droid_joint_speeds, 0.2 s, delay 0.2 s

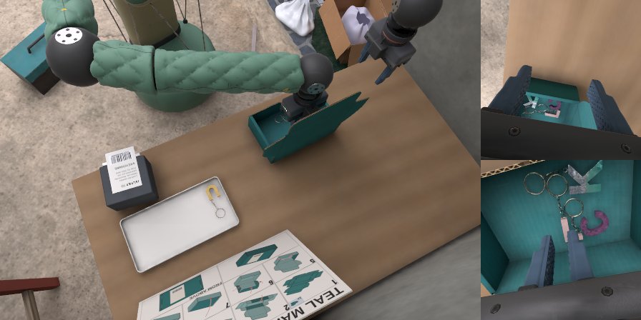R joints 101 20 -100 78 97 -84 66, 913 6 67, 7 -1 -100, 14 99 0, 17. L joints 108 33 -101 75 104 -92 -57, 937 212 177, 0 0 -100, 99 -14 0, 66. Torso joints 451. Base. Camera 1122 -373 849, -25 21 -94, 59 81 2

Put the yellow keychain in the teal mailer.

[0.06, 0.42, 0.00, 0.32, 0.04, -0.10, -0.06, 0.85, -0.01, 0.00, 0.00, 0.00, 0.00, 0.01, 0.00, 0.40, 0.004, 0.000, 0.000, 0.00]
